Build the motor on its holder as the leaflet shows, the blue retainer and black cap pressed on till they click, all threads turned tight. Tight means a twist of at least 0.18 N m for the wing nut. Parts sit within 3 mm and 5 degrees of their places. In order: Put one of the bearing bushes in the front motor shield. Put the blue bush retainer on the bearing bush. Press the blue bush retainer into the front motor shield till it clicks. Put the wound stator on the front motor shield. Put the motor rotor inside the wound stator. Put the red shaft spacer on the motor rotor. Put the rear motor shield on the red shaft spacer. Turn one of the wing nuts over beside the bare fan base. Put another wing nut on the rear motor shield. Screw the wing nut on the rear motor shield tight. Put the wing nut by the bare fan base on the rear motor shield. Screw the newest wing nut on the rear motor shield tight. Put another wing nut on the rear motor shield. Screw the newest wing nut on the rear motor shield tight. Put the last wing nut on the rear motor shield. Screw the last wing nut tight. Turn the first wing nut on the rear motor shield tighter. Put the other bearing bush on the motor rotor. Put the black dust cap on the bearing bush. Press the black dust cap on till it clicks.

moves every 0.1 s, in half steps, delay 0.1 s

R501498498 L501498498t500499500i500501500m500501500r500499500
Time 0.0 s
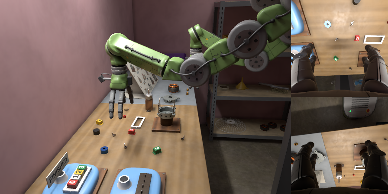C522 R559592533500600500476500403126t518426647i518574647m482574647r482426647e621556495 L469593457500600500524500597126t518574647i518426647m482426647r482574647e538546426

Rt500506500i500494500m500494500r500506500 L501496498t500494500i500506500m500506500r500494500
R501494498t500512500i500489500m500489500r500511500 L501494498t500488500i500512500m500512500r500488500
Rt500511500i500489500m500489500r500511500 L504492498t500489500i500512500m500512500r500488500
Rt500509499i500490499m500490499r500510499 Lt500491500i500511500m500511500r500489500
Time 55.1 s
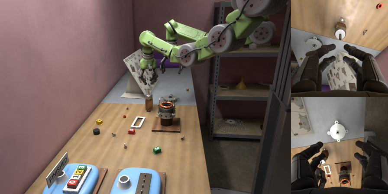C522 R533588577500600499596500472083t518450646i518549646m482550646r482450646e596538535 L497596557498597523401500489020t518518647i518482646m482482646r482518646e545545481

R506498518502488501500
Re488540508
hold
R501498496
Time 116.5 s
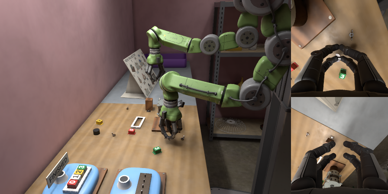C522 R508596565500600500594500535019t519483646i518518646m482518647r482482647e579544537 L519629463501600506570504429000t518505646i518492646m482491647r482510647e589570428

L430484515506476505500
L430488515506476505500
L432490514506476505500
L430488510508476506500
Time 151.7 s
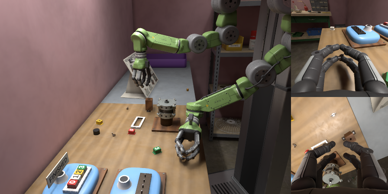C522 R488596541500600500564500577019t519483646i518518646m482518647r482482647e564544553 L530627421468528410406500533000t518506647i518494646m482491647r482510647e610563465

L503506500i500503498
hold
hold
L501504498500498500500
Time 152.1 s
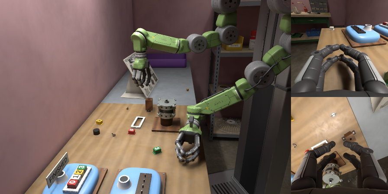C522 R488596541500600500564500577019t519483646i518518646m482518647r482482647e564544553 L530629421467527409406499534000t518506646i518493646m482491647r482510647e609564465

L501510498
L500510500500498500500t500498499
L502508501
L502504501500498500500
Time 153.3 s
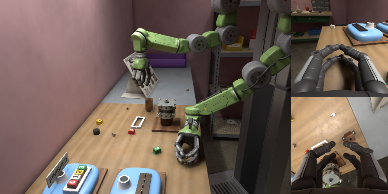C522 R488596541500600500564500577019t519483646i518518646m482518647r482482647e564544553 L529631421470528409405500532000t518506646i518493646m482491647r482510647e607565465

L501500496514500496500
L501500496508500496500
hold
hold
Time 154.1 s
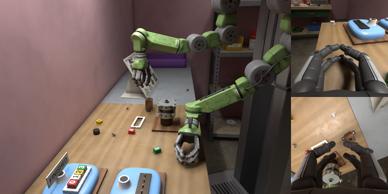C522 R488596541500600500564500577019t519483646i518518646m482518647r482482647e564544553 L529631421471537412405500531000t518507646i518493646m482491647r482511646e610563464

L508504496t500519500i500479500m500480500r500520500e498496499
L508502496i500487500r500516500e501496498
L507498498r500506500e501498498
L508498499r500501500e504500498
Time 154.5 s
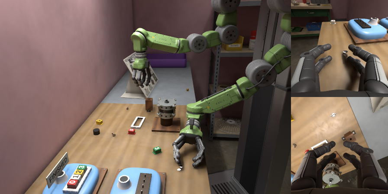C522 R488596541500600500564500577019t519483646i518518646m482518647r482482647e564544553 L531632420470537412405500532045t518530647i518470647m482470647r482532646e610563464

L507498498r500498500e504500498
L507498498e503500497
L507500498e501500498
L506500499
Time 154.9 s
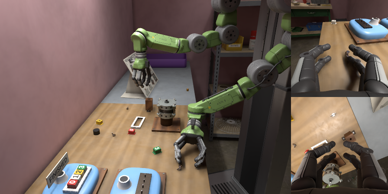C522 R488596541500600500564500577019t519483646i518518646m482518647r482482647e564544553 L532632420470537412405500532046t518531646i518469647m482469646r482531646e612563464

L507500498
L507496498
L506490499
L503482500
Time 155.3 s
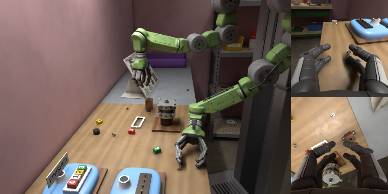C522 R488596541500600500564500577019t519483646i518518646m482518647r482482647e564544553 L533632419470537412405500532046t518531646i518469647m482469646r482531646e613563464

L500470500504500498500
L500460497511500496500
L496456492522500492500
L494460485529500490500
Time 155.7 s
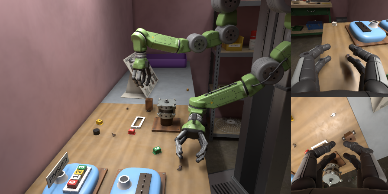C522 R488596541500600500564500577019t519483646i518518646m482518647r482482647e564544553 L533625419471542414405500532046t518531646i518469647m482469646r482531646e616560463

L493468484533500488500
L494480485532500490500
L496490492521500494500
hold
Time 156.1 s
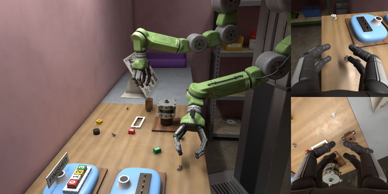C522 R488596541500600500564500577019t519483646i518518646m482518647r482482647e564544553 L531620416475563426405500532046t518531646i518469647m482469646r482531646e619554462

hold
hold
L498500499506488499500t500498500i500503500m500503500r500498500
L494502495511472499500t500495500i500505500m500505500r500496500
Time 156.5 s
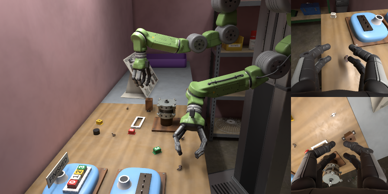C522 R488596541500600500564500577019t519483646i518518646m482518647r482482647e564544553 L531620416476564427405500531046t518531646i518469647m482469646r482531646e619554462

L488504490518456497500i500505500r500496500
L485506487524444496500t500496500i500504500m500504500r500495500
L482506488527436499500t500499500r500498500
L483506486527432502500t500495499i500508498m500508498r500493498
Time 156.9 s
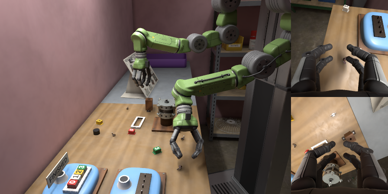C522 R488596541500600500564500577019t519483646i518518646m482518647r482482647e564544553 L529622414501574433400500498036t518526646i518474647m482474646r482526646e605553461

L486506486528430507500t500499500i500502500m500501500r500499500
L487506484528430510500t500496499i500506499m500505499r500494499
L487506484525430513500t500501501i500497501m500497501r500501501
L486506483523432516500
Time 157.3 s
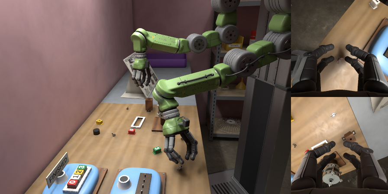C522 R488596541500600500564500577019t519483646i518518646m482518647r482482647e564544553 L527624412524585452411500455029t518523646i518478646m482478646r482523646e585549455

L490506484520440516500r500503501
L493508486516450515500t500501500
L496514492510468510500
L500518497505484507500
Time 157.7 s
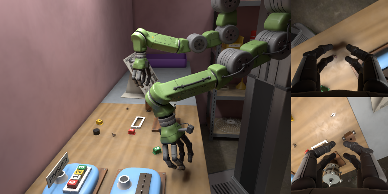C522 R488596541500600500564500577019t519483646i518518646m482518647r482482647e564544553 L524627409530593479441501419033t518524647i518476647m482476646r482524646e577547447

L502514501502494504500
hold
hold
hold
L503504500
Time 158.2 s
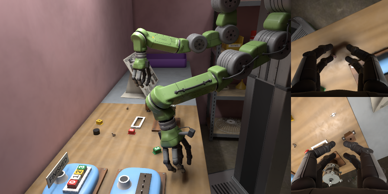C522 R488596541500600500564500577019t519483646i518518646m482518647r482482647e564544553 L524629409528594482445500417033t518525647i518476647m482476646r482524646e576548445

L501510498498502499500
L503510500
L504508501
L508504506
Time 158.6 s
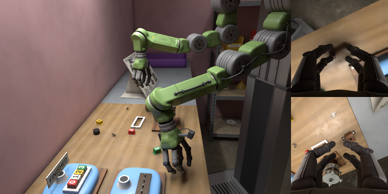C522 R488596541500600500564500577019t519483646i518518646m482518647r482482647e564544553 L524631409529594481444500417033t518525647i518476647m482476646r482524646e575548445

L510500510
L508494512
L508490509m500498501
L505488509
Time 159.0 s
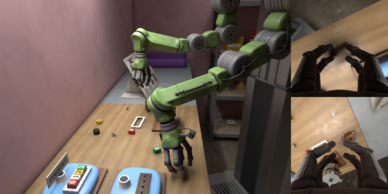C522 R488596541500600500564500577019t519483646i518518646m482518647r482482647e564544553 L525631411529594481444500417033t518525647i518476647m482476646r482524646e577549446

L508492512
L509496515
L510500513
L506500508
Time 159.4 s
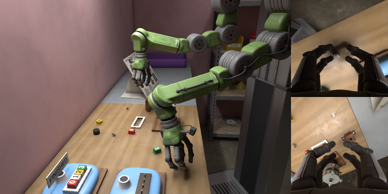C522 R488596541500600500564500577019t519483646i518518646m482518647r482482647e564544553 L526630413529594481444500417033t518525647i518476647m482475647r482524646e579549448

hold
hold
hold
L505504504499488502500
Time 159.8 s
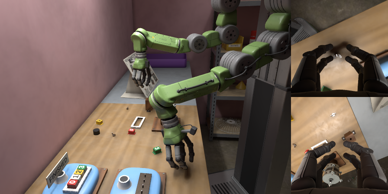C522 R488596541500600500564500577019t519483646i518518646m482518647r482482647e564544553 L527630414529594481444500417033t518525647i518476647m482475647r482524646e580549448

L508508506499476502500
L506512505500480500500
L503514503
L502512501
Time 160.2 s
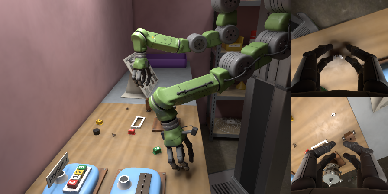C522 R488596541500600500564500577019t519483646i518518646m482518647r482482647e564544553 L527632415531594484454500411033t518525647i518476647m482475647r482524646e579550448

L502510501
L502506501
hold
hold
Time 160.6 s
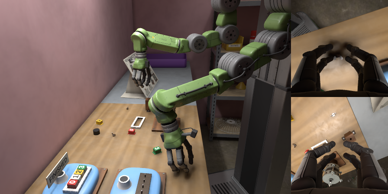C522 R488596541500600500564500577019t519483646i518518646m482518647r482482647e564544553 L527634415531594484454500411033t518525647i518476647m482475647r482525646e578551448

Lt500498499i500503499m500503499r500497499
L503500500t500494499i500509498m500508498r500492498
L503498500t500491497i500514496m500513496r500486496
Lt500489497i500515495m500515495r500485495
Lt500502501i500495502m500496502r500504502
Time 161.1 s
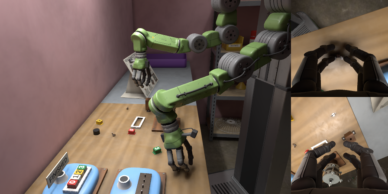C522 R488596541500600500564500577019t519483646i518518646m482518647r482482647e564544553 L527634415531594484454500411020t518519645i518483645m482482645r482518645e578551448

Lt500504503i500492504
L503498503i500491504m500493504r500508504
Lt500500501i500499501m500500501r500501501
L503498503t500497499i500506499m500506499r500494499
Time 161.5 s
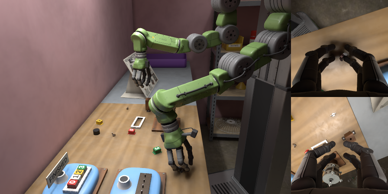C522 R488596541500600500564500577019t519483646i518518646m482518647r482482647e564544553 L527634415531594484454500411023t518520647i518481647m482480647r482520646e578551448

L503500503t500492497i500512496m500511496r500488496
L505500504t500489496i500516494m500516494r500484494
L505498504t500493498i500510497m500510497r500490497
L506496502t500505502i500495503m500494503r500506503
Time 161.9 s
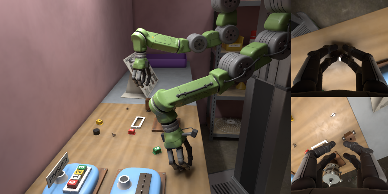C522 R488596541500600500564500577019t519483646i518518646m482518647r482482647e564544553 L528634416531594484454500411005t518512644i518491644m482490643r482510643e579551448

L504494501t500502502i500497502m500498502r500502502
L504492501t500503502i500493503m500494503r500506503
L503492503t500499500i500502500m500502500r500498500
L505494504t500500501i500498502m500499502r500501502
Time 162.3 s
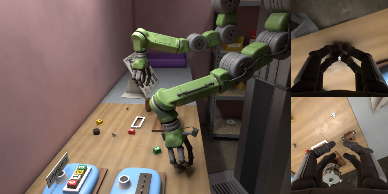C522 R488596541500600500564500577019t519483646i518518646m482518647r482482647e564544553 L528633416531594484454500411007t518513646i518490645m482489645r482511645e580551448

L506494502t500499500i500501500m500502500r500499500
L507494501t500495498i500506497m500507497r500493497
L507494498t500497500i500503500m500504500r500496500
L508496496t500497501i500502501
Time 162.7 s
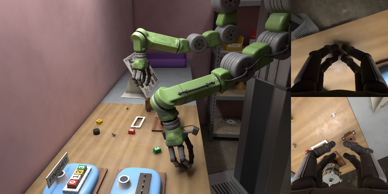C522 R488596541500600500564500577019t519483646i518518646m482518647r482482647e564544553 L529632416531594484454500411005t518512646i518491645m482491646r482510645e581551449

L508498496i500500502m500501502r500499502
L510498498t500497501i500503501m500503501r500497501
L510498498t500503500i500495500m500496500r500506501
L504494498t500509500i500489500m500490500r500511500
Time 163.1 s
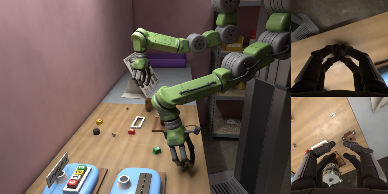C522 R488596541500600500564500577019t519483646i518518646m482518647r482482647e564544553 L530631416530594484454500411000t518509647i518493646m482492647r482507646e582551449

L503490500
L502486501t500506500
L502486501
L502482501m500498500
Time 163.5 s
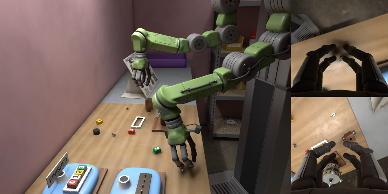C522 R488596541500600500564500577019t519483646i518518646m482518647r482482647e564544553 L531630415531594484454500411018t518517647i518483647m482484647r482517647e583551449

L503478500
L503476500
L503478500
L502480501
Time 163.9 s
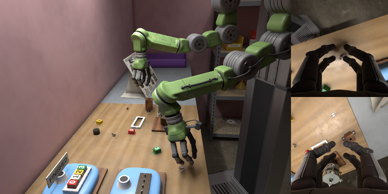C522 R488596541500600500564500577019t519483646i518518646m482518647r482482647e564544553 L531626415530594484454500411020t518518647i518482647m482482647r482518647e583549449

L500484500
Le498486499
L503496500
hold
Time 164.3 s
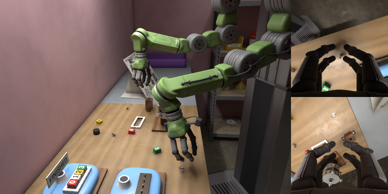C522 R488596541500600500564500577019t519483646i518518646m482518647r482482647e564544553 L531623415531594484454500411020t518518647i518482647m482482647r482518647e583548449

hold
L501502496502490501500t500503500i500497500m500498500r500503500
L500506490502478501500t500507500i500493500m500494500r500507500
L498508483500470500500t500506500r500506500
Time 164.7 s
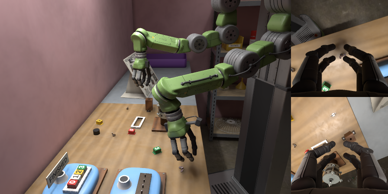C522 R488596541500600500564500577019t519483646i518518646m482518647r482482647e564544553 L531623415531594485456500410021t518518647i518482647m482481647r482518647e583548449

L498508483500468500500
L498508480499468502500
L500508482499468502500
L498508483500468500500
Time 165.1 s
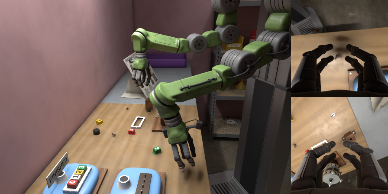C522 R488596541500600500564500577019t519483646i518518646m482518647r482482647e564544553 L530625412533594492477500403033t518524647i518476647m482476647r482524647e579548444

L499510486500470500500
L500514490500480500500
L502518494
L503516500499498502500
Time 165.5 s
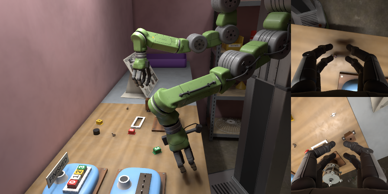C522 R488596541500600500564500577019t519483646i518518646m482518647r482482647e564544553 L529628409535594499497500400033t518524647i518475647m482476647r482524647e576547440

L503512503
L503508503
L506506502
L505504507
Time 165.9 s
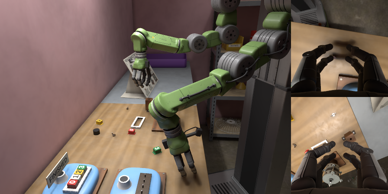C522 R488596541500600500564500577019t519483646i518518646m482518647r482482647e564544553 L530631408534594499498500400033t518524647i518475647m482476647r482524647e575549440

L503502513m500498500
L501496514
L501490511m500496501
L500488513
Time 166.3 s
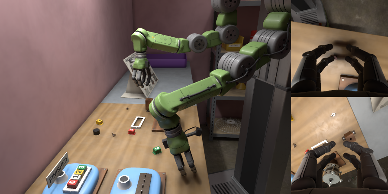C522 R488596541500600500564500577019t519483646i518518646m482518647r482482647e564544553 L530631410534594499498500400033t518524647i518475647m482479646r482524647e576549441

L500490516m500499500
L502498520
L501500521
L500500516
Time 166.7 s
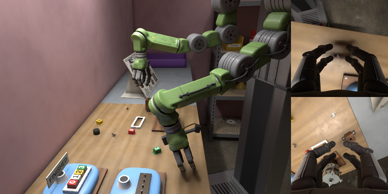C522 R488596541500600500564500577019t519483646i518518646m482518647r482482647e564544553 L529630413534594499498499400033t518524647i518475647m482475647r482524647e577549443

hold
hold
hold
L504502501503486500500
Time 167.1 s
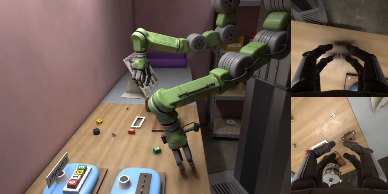C522 R488596541500600500564500577019t519483646i518518646m482518647r482482647e564544553 L529630415534594499498499400033t518524647i518475647m482475647r482524647e577550443

L504506501503476500500
L503510500500480500500
L503512500500492500500
L502512501
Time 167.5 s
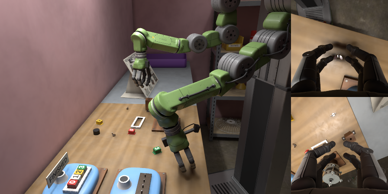C522 R488596541500600500564500577019t519483646i518518646m482518647r482482647e564544553 L530632415534594504510500401033t518524647i518475647m482475647r482524647e576550442

L502508501t500499500i500502500m500502500r500499500
L503506503t500496499i500505499m500505499r500495499
Lt500499500i500502500m500502500r500499500
L502500501
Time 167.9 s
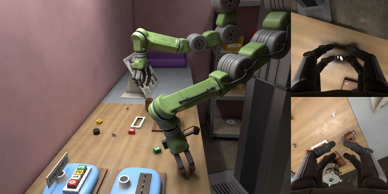C522 R488596541500600500564500577019t519483646i518518646m482518647r482482647e564544553 L530634415534594504510501401029t518522646i518478646m482478646r482522646e576551442

Lt500499500i500500501m500501500r500500501
Lt500497499i500505499m500505499r500495499
Lt500492498i500511497m500511497r500489497
L502500501500502500500t500500501i500500499m500500501r500500501
L502498501500504500500t500501501i500498501r500502501
L503498503500506500500m500497501
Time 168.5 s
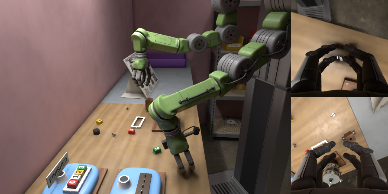C522 R488596541500600500564500577019t519483646i518518646m482518647r482482647e564544553 L529634415534594504510501401018t518518645i518484645m482482645r482517645e576551442

L503498503500506500500
L503500503500504500500r500502500
L502500501500504500500t500498500i500502500m500502500r500499500
L502498501500504500500t500497499i500505499m500505499r500495499
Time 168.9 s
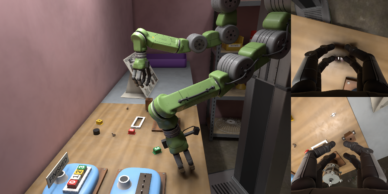C522 R488596541500600500564500577019t519483646i518518646m482518647r482482647e564544553 L529634416534594503506501400024t518520647i518480647m482480646r482520646e576551442

L502498501500506500500t500493498i500511497m500511497r500489497
Lt500489496i500516494m500516494r500483494
L503500503500504500500t500500501i500498501m500498501r500502501
L503498503500504500500m500493503r500507503
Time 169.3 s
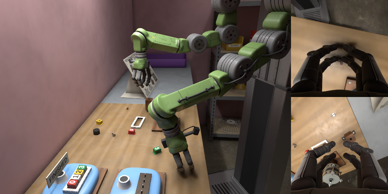C522 R488596541500600500564500577019t519483646i518518646m482518647r482482647e564544553 L529634416534594502503501400007t518513644i518490644m482489644r482510644e576551443

L502498501500506500500m500491504r500509504
L502496501i500496501
L503496503500500500500t500499500i500501500m500501500r500499500
L503496503500496500500t500496499i500506498m500506498r500494498
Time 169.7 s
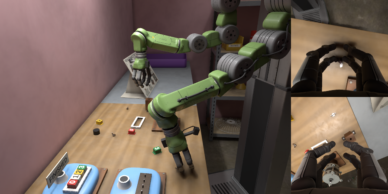C522 R488596541500600500564500577019t519483646i518518646m482518647r482482647e564544553 L529634416535594500499501400017t518516647i518483646m482484647r482516647e576551443

Lt500492497i500512496m500512495r500488495e498490499
L502496501t500500501i500500501m500500501r500501500
Lt500503501i500496502m500496502r500504502
hold
